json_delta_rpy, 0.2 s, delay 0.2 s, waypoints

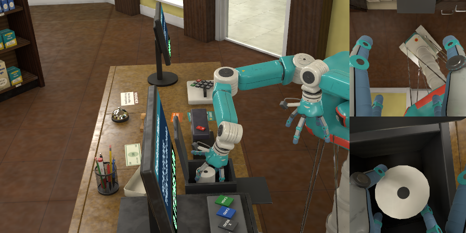R 548 -335 76, 14 -35 -93, -98 11 -18, 66, tips 0 -49 125, 100 0 105, 0 30 126, -75 0 122. L 348 -68 274, 0 0 -100, 0 -100 0, 126, tips 0 73 123, 73 0 123, 0 -73 123, -73 0 123. Camera 1560 536 1116, -60 -61 -51, -70 72 -4

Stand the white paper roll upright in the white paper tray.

{"right": {"position": {"x": -0.6, "y": 0.3, "z": 46.2}, "grip": 0.40, "thumb": {"thumb_x": 0.0, "thumb_y": 11.1, "thumb_z": 0.2}, "index": {"index_x": 0.3, "index_y": 0.0, "index_z": -0.3}, "middle": {"middle_x": 0.0, "middle_y": -13.3, "middle_z": -3.6}, "ring": {"ring_x": 0.5, "ring_y": 0.0, "ring_z": 0.1}}, "left": {"position": {"x": 0.1, "y": -0.2, "z": 0.7}, "rotation": {"roll": 0.0, "pitch": -0.1, "yaw": 0.0}}}
